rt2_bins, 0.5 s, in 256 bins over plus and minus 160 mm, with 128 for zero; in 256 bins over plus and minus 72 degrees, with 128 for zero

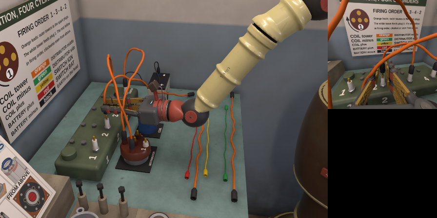R 615 -545 955, 53 -84 -13, -84 -54 2, 16. Base. Camera 969 184 1471, -51 -65 -55, -78 62 0

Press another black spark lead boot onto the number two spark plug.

0 128 127 118 127 128 128 236 128 128 128
